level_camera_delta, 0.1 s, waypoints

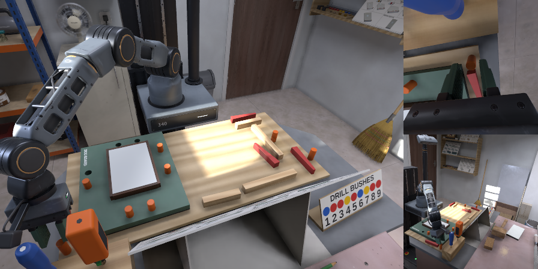R -307 483 250, 10 96 -26, -94 0 -35, 30. Base. Camera 1420, 1 63 78, 100 -1 0

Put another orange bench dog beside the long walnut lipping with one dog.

R501523500501500500500 B500500500
